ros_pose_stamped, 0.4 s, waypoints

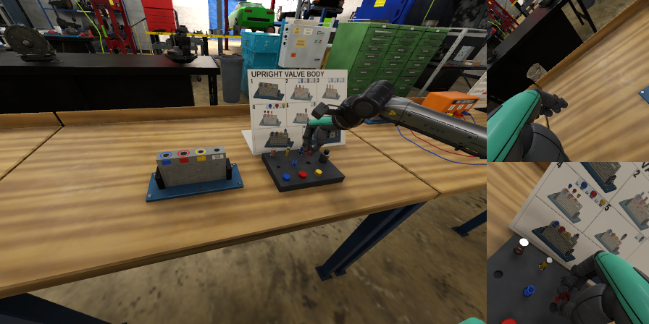R 548 -360 85, 0 -1 -100, 100 -2 0, 6, tips 15 36 124, 24 57 126, 6 58 125, -10 41 57, -22 41 52. L 482 303 299, 0 0 -100, -100 0 0, 96, tips 15 12 123, 21 -106 124, 4 -106 125, -13 -107 122, -28 -104 102. Base. Head -15 28. Camera 178 -24 385, 74 -23 -63, -25 -97 5
right_pose: {position: {x: 0.5477, y: -0.3604, z: 0.0853}, orientation: {x: 0.716, y: 0.698, z: -0.003, w: 0.003}}
right_gripper: {position: 0.0062}
right_thumb: {thumb_x: 0.0148, thumb_y: 0.0362, thumb_z: 0.1240}
right_index: {index_x: 0.0236, index_y: 0.0566, index_z: 0.1257}
right_middle: {middle_x: 0.0059, middle_y: 0.0582, middle_z: 0.1250}
right_ring: {ring_x: -0.0096, ring_y: 0.0406, ring_z: 0.0572}
right_little: {little_x: -0.0215, little_y: 0.0408, little_z: 0.0519}
left_pose: {position: {x: 0.4817, y: 0.3029, z: 0.2993}, orientation: {x: 0.707, y: -0.707, z: 0.000, w: 0.000}}
left_gripper: {position: 0.0960}
left_thumb: {thumb_x: 0.0151, thumb_y: 0.0120, thumb_z: 0.1231}
left_index: {index_x: 0.0211, index_y: -0.1057, index_z: 0.1242}
left_middle: {middle_x: 0.0040, middle_y: -0.1062, middle_z: 0.1253}
left_ring: {ring_x: -0.0125, ring_y: -0.1069, ring_z: 0.1215}
left_little: {little_x: -0.0281, little_y: -0.1044, little_z: 0.1022}
base: {forward: 0.0000, left: 0.0000, turn_left: 0.000}
head: {pan: -0.262, tilt: 0.489}

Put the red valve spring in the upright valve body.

right_pose: {position: {x: 0.5508, y: -0.2779, z: 0.1351}, orientation: {x: 0.715, y: 0.699, z: -0.004, w: 0.002}}
right_gripper: {position: 0.0000}
right_thumb: {thumb_x: 0.0159, thumb_y: 0.0462, thumb_z: 0.1208}
right_index: {index_x: 0.0227, index_y: 0.0507, index_z: 0.1234}
right_middle: {middle_x: 0.0057, middle_y: 0.0544, middle_z: 0.1234}
right_ring: {ring_x: -0.0105, ring_y: 0.0422, ring_z: 0.0557}
right_little: {little_x: -0.0212, little_y: 0.0408, little_z: 0.0519}
left_pose: {position: {x: 0.4819, y: 0.3033, z: 0.2991}, orientation: {x: 0.707, y: -0.707, z: 0.000, w: 0.000}}
base: {forward: 0.0000, left: 0.0002, turn_left: 0.000}
